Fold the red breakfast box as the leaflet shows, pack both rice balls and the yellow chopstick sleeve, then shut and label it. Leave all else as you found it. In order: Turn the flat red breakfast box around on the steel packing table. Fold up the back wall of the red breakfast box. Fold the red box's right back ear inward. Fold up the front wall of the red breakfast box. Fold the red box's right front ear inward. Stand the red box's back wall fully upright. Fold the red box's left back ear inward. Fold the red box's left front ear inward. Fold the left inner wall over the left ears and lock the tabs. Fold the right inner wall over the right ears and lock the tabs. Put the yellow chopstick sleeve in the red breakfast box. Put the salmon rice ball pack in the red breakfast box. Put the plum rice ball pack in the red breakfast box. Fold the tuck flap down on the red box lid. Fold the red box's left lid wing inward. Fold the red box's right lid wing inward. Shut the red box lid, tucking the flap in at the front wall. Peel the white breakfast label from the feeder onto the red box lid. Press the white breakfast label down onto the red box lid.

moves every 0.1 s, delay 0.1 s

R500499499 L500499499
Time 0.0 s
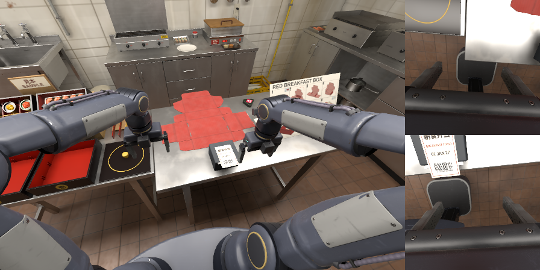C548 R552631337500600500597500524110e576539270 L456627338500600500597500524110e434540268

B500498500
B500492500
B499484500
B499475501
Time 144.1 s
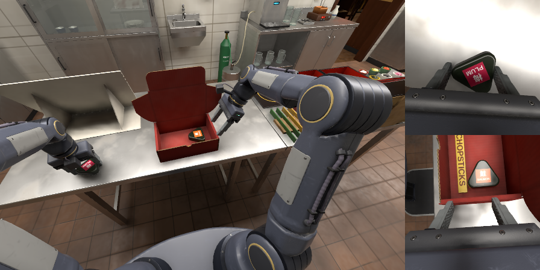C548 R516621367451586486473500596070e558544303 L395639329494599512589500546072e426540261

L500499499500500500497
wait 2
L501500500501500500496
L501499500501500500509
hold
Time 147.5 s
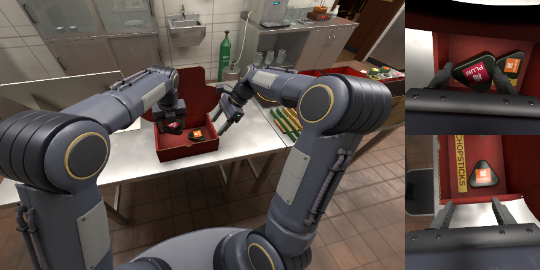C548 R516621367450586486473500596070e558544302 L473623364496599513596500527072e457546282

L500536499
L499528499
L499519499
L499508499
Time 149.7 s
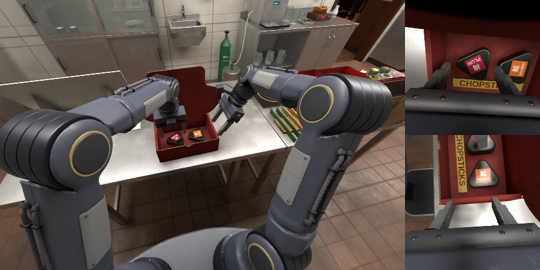C548 R516621367450586486473500596070e558544302 L473621362497599513596500527080e456544279

L477456485497483484500
L468462484496477479500
L465468484495475476500
L465468485495474475500
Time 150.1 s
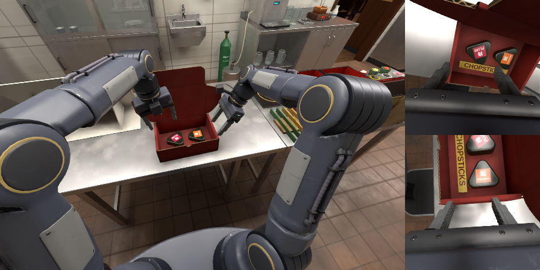C548 R516621367450586486473500596070e558544303 L463604356517598512584480550080e443540271

L468468488494474475500
L472470491492475475500
L478474496490476475500
L483476501488477475500
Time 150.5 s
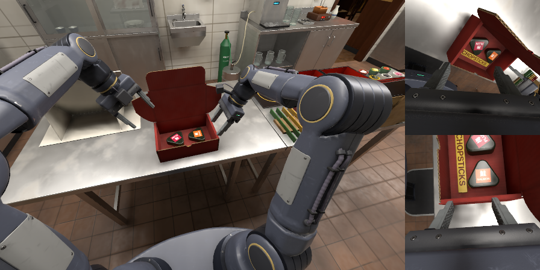C548 R516621367451586486473500596070e558544303 L451591352546588514549461578080e433540266

L490478506486478475500
L495481510485480474500
L500484515484481474500
L503485518483482474500
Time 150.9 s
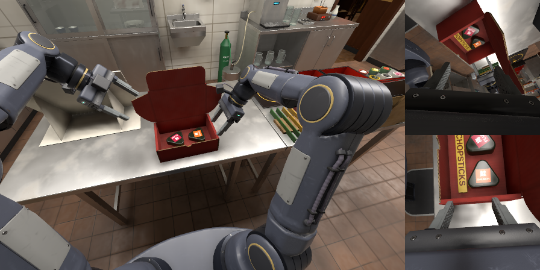C548 R516621367451586486473500596070e558544302 L447583355570569517509468594080e428543271

L505485519482482474500
L505486520482482473500
L504489516486486479500
L502494509493493489500
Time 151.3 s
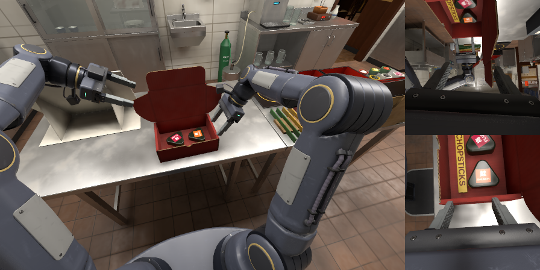C548 R516621367451586486473500596070e558544302 L448577363587545522477496597080e425547277

hold
L501499499500500500500
hold
hold
L505492513500500500460
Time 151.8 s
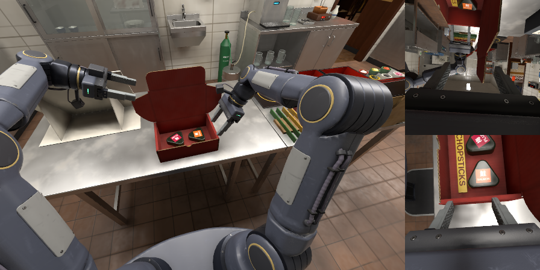C548 R516621367451586486473500596070e558544302 L449576364588541524474500596080e425547277

L511485525499500500500
L519486528e511514528
L525491521
L527499512
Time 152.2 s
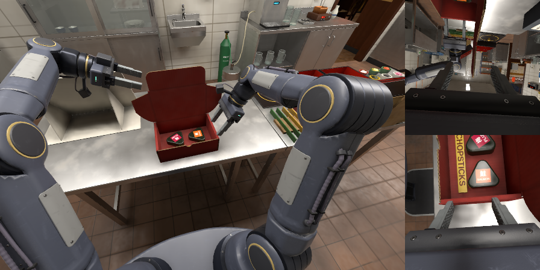C548 R516621367451586486473500596070e558544302 L455571374588541523474502597055e428551286

L527506507
L525511505
L523510505
L514506503
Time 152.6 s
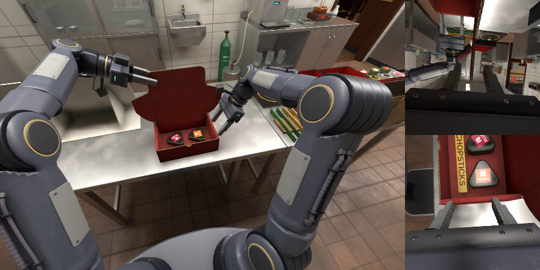C548 R516621367451586486473500596070e558544302 L466575377588541523474502597040e432551287

L506502501
hold
hold
L499499499500500500460
hold
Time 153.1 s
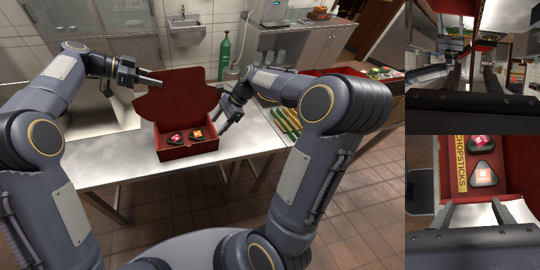C548 R516621367451586486473500596070e558544302 L467575378588541523474501596040e433551288

hold
L500500499
hold
hold
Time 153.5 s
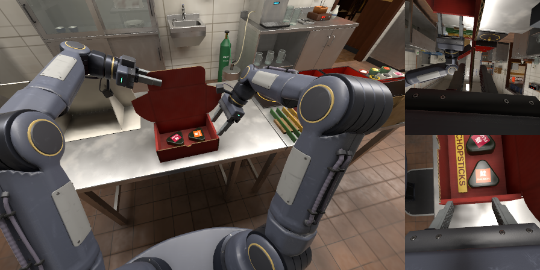C548 R516621367451586486473500596070e558544302 L467575378588541523474501596012e433551288

hold
hold
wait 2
L501500495513500503500
L502500492525500506500
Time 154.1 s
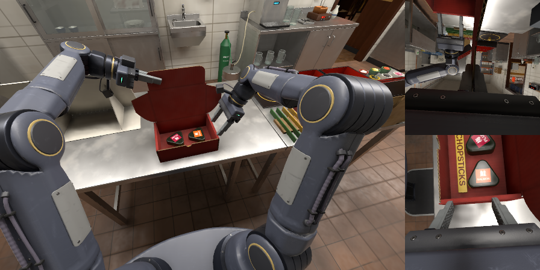C548 R516621367451586486473500596070e558544302 L467575378588541524474501596002e433550286

L503501490532500508500
L502502491532500508500
L502503492533500508500
L502504492533500508500e495490474
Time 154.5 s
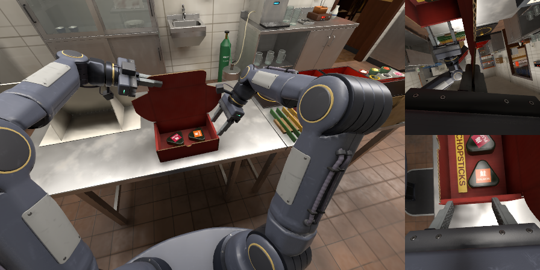C548 R516621367451586486473500596070e558544303 L468576374583537541476457587002e431543272

L501505493532500508500
L502506493533500508500
L501507495533500508500
L501508495532500508500
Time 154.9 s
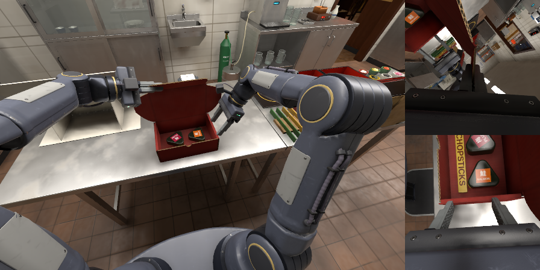C548 R516621367451586486473500596070e558544303 L469578371580525555484421560002e428540264

L501508496532500508500
L501509497531501508500
L501509498531501508500
L501510499532501508500
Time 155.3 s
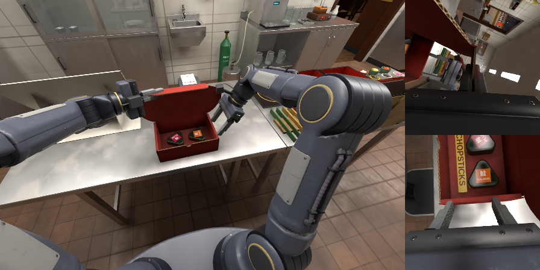C548 R516621367451586486473500596070e558544303 L469582370578508563495402519002e425541264

L500510500531501508500
L500509501530500508500e500509523
L500506501519500505500
L500503500507500502500
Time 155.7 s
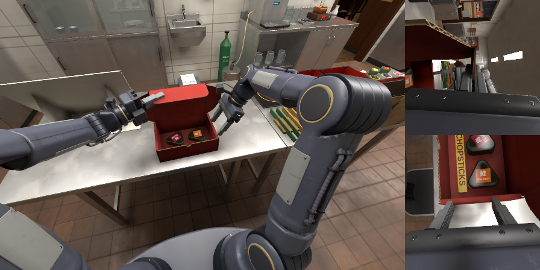C548 R516621367451586486473500596070e558544303 L469585370578490562506403477002e424544271

L500501500
hold
L500499499500500500500
hold
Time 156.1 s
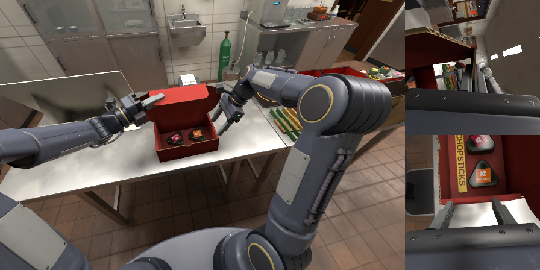C548 R516621367451586486473500596070e558544303 L469585370578489562507404474002e424544271

hold
hold
L500500500500500500540
L500500500500500500540
L500500500501500500540
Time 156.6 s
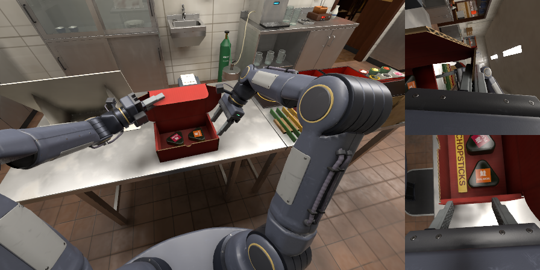C548 R516621367451586486473500596070e558544303 L469585370578489562507403475011e424544271

L500500500501500500540
L500499499500500500531
L500499499
hold
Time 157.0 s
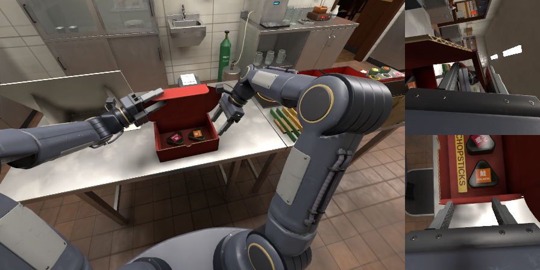C548 R516621367450586486473500596070e558544302 L469585370578489562507404475056e424544271

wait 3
L500500499
L490500491497501499500
L476500481494501498500
L466500475494501500500
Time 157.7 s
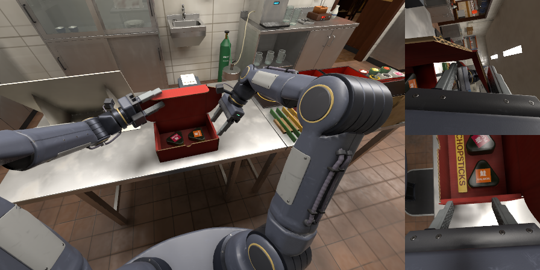C548 R516621367450586486473500596070e558544302 L465586366578491562506402479056e423543268

L466501475496502503500
L467503481505506511500
L470505489516511520500
L474508496523513526500
